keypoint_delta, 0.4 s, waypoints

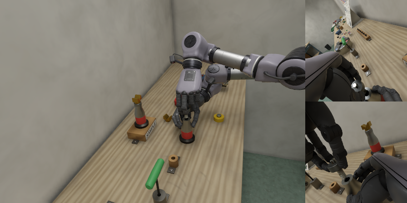R 70 455 605, -16 45 -88, -98 0 18, 31, tips 15 24 124, 22 68 126, 5 72 125, -12 42 56, -28 40 51. L 67 381 598, -1 100 -2, 38 2 92, 22, tips 15 -27 124, 22 -63 125, 5 -64 125, -12 -43 56, -28 -40 51. Base. Camera 522, -6 49 87, 99 13 0

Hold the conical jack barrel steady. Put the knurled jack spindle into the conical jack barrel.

R501501499485500503515500498t503530490i499483495m500486496r500500500l500500500 L500514498495499490506501517t503470489i499515495m500515493r500500500l500500500 B500500500
